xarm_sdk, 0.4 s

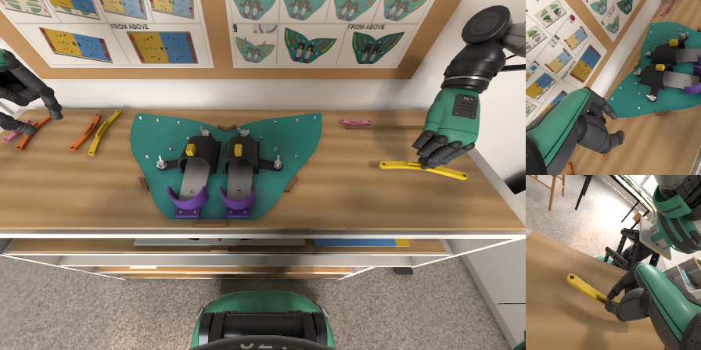R 427 -342 66, -4 1 -100, -95 30 4, 0, tips 14 39 124, 16 54 126, 7 45 63, -10 41 57, -22 41 51. L 418 350 184, 1 0 -100, -85 53 -1, 13, tips 15 -28 124, 15 -67 126, 6 -44 74, -10 -40 66, -22 -39 59. Base. Head 0 43. Camera 175 0 382, 57 0 -82, 0 -100 0
right.set_servo_cartesian([426.8, -342.0, 66.0, 177.7, 0.1, -107.7])
right.set_gripper_position(0)
right.move_thumb(14.4, 38.5, 124.4)
right.move_index(16.2, 54.3, 125.5)
right.move_middle(6.6, 45.1, 62.9)
right.move_ring(-10.3, 41.1, 56.7)
right.move_little(-21.8, 41.3, 51.4)
left.set_servo_cartesian([417.7, 350.3, 183.5, -179.3, 0.5, -121.7])
left.set_gripper_position(111)
left.move_thumb(15.5, -27.7, 124.2)
left.move_index(15.5, -66.6, 125.8)
left.move_middle(6.2, -43.7, 74.2)
left.move_ring(-9.8, -40.5, 65.8)
left.move_little(-21.6, -38.6, 59.2)
base.move(0.0, 0.0, 0.0)
head.move(0.0, 42.9)

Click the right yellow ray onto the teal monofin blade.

right.set_servo_cartesian([440.8, -316.5, 68.4, 177.9, 0.2, -125.6])
right.move_thumb(15.9, 50.1, 120.8)
right.move_index(18.1, 43.0, 121.2)
right.move_middle(6.6, 44.6, 62.7)
right.move_ring(-10.2, 43.0, 55.8)
right.move_little(-21.8, 42.2, 50.5)
left.set_servo_cartesian([417.4, 350.3, 183.3, -179.3, 0.5, -121.7])
left.set_gripper_position(108)
left.move_thumb(16.1, -27.9, 125.0)
left.move_index(15.4, -66.3, 125.7)
left.move_middle(6.2, -43.9, 74.3)
left.move_ring(-9.8, -40.4, 65.4)
left.move_little(-21.2, -39.0, 58.5)
base.move(0.0, -0.1, 0.0)
head.move(0.0, 42.7)
